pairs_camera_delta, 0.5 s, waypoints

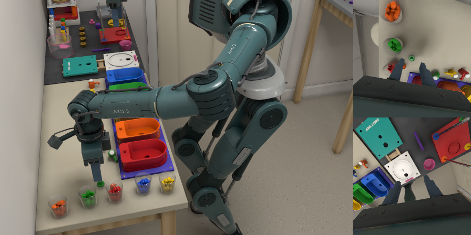R -225 -376 1473, 0 78 63, 7 -63 77, 60. L -209 138 1007, 0 78 63, -23 -61 76, 41. Base. Camera 801, 0 -78 -63

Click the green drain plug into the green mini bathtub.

R: position x=+0 y=+0 z=+0 rotation rx=+0.2 ry=+0.0 rz=+0.0 | L: position x=+2 y=+17 z=+13 rotation rx=-0.2 ry=-0.2 rz=+0.1 grip=-16 | base forward=+0 left=+0 turn_left=+0.0
